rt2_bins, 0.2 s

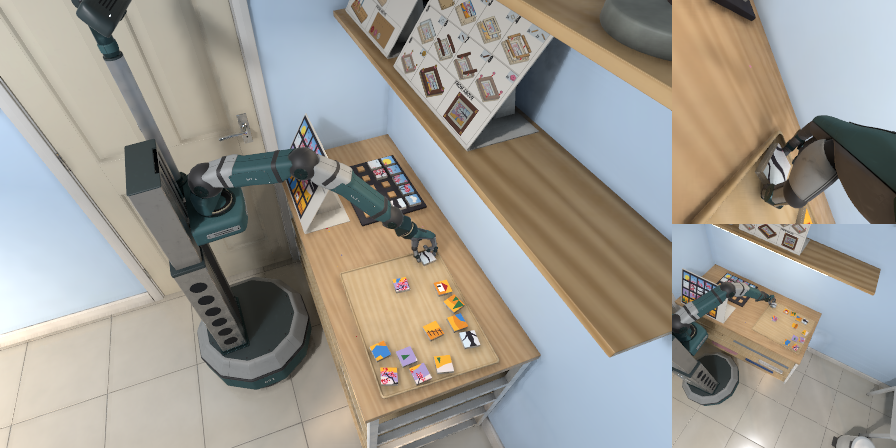R 716 -347 21, 2 -43 -90, 100 4 0, 31, tips 15 15 124, 15 78 126, 6 43 74. Base. Camera 162 -1058 1227, 19 62 -76, 93 -36 -6

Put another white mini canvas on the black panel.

0 128 128 140 128 128 128 215 128 129 127 128 127 127 128 128 126 128 128 128
